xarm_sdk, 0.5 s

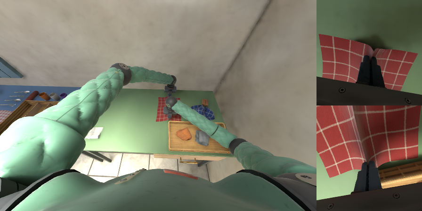R 638 -100 850, 0 0 -100, -8 -100 0, 2. L 890 -119 850, 0 0 -100, -8 -100 0, 2. Base. Head 0 52. Camera 142 -4 1667, 61 0 -79, 0 -100 0
right.set_servo_cartesian([638.0, -100.0, 850.2, 179.9, -0.1, -4.4])
right.set_gripper_position(17)
left.set_servo_cartesian([889.9, -119.1, 850.3, -179.9, -0.1, -4.3])
left.set_gripper_position(16)
base.move(0.0, 0.0, 0.0)
head.move(0.0, 52.1)

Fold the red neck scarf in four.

right.set_servo_cartesian([642.3, -97.7, 899.4, 179.8, 0.0, -4.4])
right.set_gripper_position(15)
left.set_servo_cartesian([893.4, -116.4, 899.7, -180.3, 0.0, -4.3])
left.set_gripper_position(7)
head.move(0.2, 52.0)
